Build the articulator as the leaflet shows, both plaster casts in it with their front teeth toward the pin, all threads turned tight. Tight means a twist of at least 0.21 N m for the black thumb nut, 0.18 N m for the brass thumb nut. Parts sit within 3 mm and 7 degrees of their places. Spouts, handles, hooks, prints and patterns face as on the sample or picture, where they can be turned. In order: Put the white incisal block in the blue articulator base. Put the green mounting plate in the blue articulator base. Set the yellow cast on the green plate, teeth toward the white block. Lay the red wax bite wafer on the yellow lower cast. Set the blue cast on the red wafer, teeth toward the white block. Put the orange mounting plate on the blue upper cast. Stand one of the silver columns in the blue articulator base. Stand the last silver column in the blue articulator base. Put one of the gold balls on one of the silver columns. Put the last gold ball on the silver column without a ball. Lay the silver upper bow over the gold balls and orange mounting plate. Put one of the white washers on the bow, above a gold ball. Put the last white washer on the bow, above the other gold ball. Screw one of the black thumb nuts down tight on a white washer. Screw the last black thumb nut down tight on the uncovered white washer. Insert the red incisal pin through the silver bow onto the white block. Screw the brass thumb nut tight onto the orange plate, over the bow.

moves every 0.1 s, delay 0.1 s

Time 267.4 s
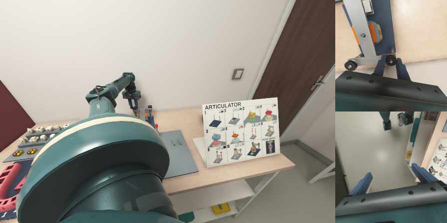C533 R597539240500600501450499587110e593498166 L440603421499600500402499519028e436550346 E560532

L500501500500503500500
L500501500500506500500
L500501500500508500500
L500501500500508500500
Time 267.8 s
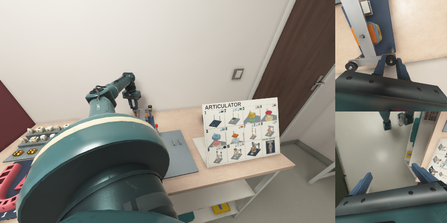C533 R597539240500600501450499587110e593498166 L440603421499600500403499523028e436550346 E560532

L500501500500505500500
hold
L500501500500501500500
hold
L500501500500501500500
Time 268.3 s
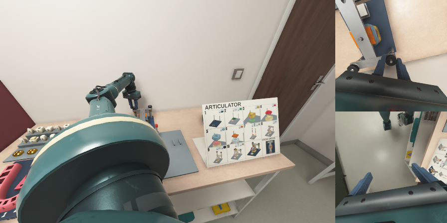C533 R597539240500600501450499587110e593498166 L440603421499600500405499530028e436550346 E560532

L500501500500504500500
L500501500500508500500
L500501500500510500500
L500501500500509500500
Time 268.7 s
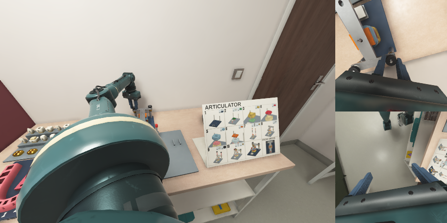C533 R597539240500600501450499587110e593498166 L440603421499600500407499536028e436550346 E560532

L500501500500506500500
hold
hold
L500501500500504500500
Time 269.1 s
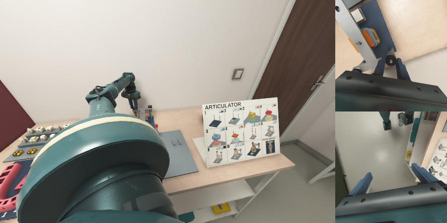C533 R597539240500600501450499587110e593498166 L440604421499600500409499543028e436550346 E560532

L500501500500508500500
L500501500500510500500
L500501500500510500500
hold
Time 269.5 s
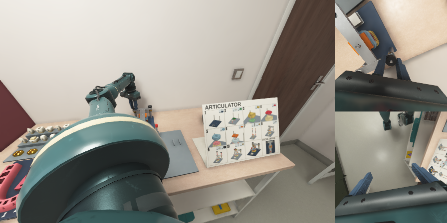C533 R597539240500600501450499587110e593498166 L440604421499600500414499552028e436550346 E560532

hold
hold
L500501500500500500510
hold
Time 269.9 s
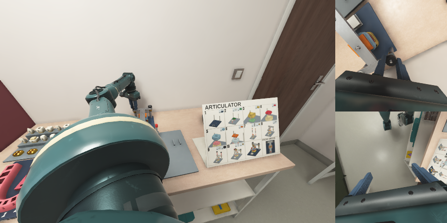C533 R597539240500600501450499587110e593498166 L440604421499600500416499555027e436551346 E560532

hold
hold
L500499500500489500500
L500499500500468500500
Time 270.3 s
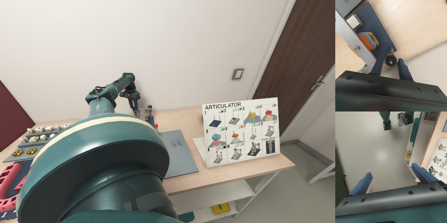C533 R597539240500600501450499587110e593498166 L440604421499600500416499555037e436551346 E560532

L500499500500452500500
L501499500500446500500
L501499500500457500500
L500500500500478500500
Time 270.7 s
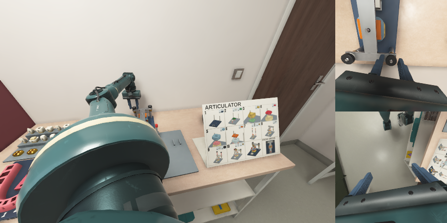C533 R597539240500600501450499587110e593498166 L440603421499600500400499491037e436551346 E560532

hold
hold
hold
L500500500500500500485
hold
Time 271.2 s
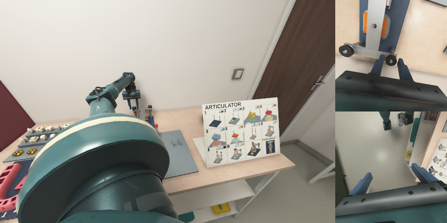C533 R597539240500600501450499587110e593498166 L440603421499600500402499480037e436551346 E560532

hold
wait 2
L500500500500500500493
L500500500500509500504
L500500500500525500500e499497500
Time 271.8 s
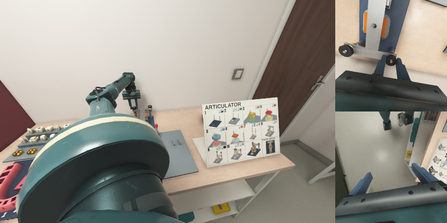C533 R597539240500600501450499587110e593498166 L440603421499600500402499480027e436551346 E560532

L500500500500537500500
L500500500500542500500
L500500500500486500500
hold
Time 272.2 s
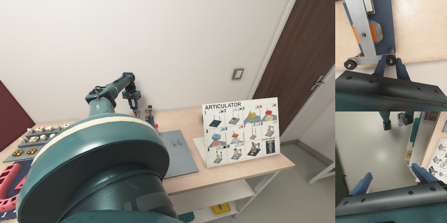C533 R597539240500600501450499587110e593498166 L440603421499600500403499524028e436550346 E560532

hold
hold
hold
L500501500500502500490
L500501500500505500500
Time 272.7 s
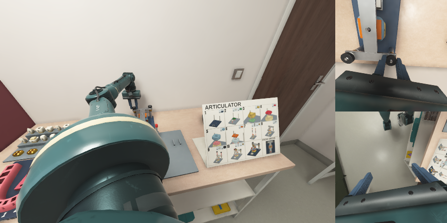C533 R597539240500600501450499587110e593498166 L440603421499600500400499497027e436551346 E560532

L500501500500505500500
hold
hold
hold
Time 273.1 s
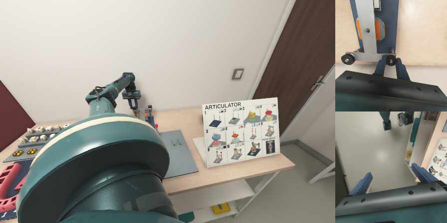C533 R597539240500600501450499587110e593498166 L440603421499600500400499501027e436551346 E560532

hold
L500501500500501500513
hold
hold
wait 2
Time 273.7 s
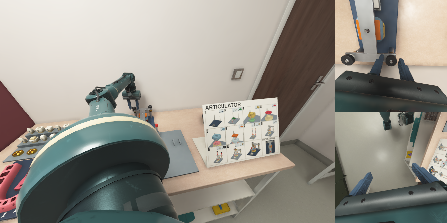C533 R597539240500600501450499587110e593498166 L440604421499600500400499502039e436551346 E560532

hold
L500494500
L501486499
L508478493
L516473484500501500490
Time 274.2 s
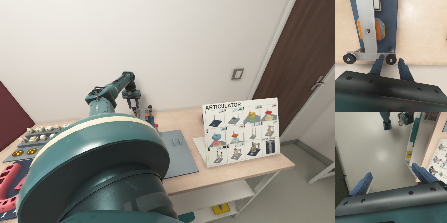C533 R597539240500600501450499587110e593498166 L440601421499600500400499502039e436551345 E560532

L525476474
L532482467
L537490462499499500500e487519486
L538494461e487511487
